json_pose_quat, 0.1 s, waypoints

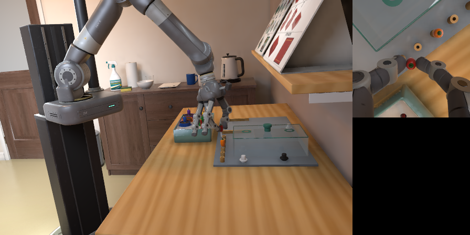R 570 305 92, 26 -2 -96, -16 -99 -2, 13, tips 0 -20 175, 30 111 167, 0 17 178, -30 111 168. Base. Camera 1184 -564 422, -67 69 -26, 73 68 -9
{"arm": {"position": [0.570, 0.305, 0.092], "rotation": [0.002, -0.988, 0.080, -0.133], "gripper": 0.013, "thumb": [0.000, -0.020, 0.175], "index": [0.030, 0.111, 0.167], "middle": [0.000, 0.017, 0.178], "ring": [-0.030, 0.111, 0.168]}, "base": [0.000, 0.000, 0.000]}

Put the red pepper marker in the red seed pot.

{"arm": {"position": [0.521, 0.345, 0.112], "rotation": [0.021, -0.989, -0.066, -0.128], "gripper": 0.000, "thumb": [0.000, -0.018, 0.175], "index": [0.030, 0.110, 0.168], "middle": [0.000, 0.012, 0.176], "ring": [-0.030, 0.110, 0.168]}, "base": [0.000, 0.000, 0.001]}
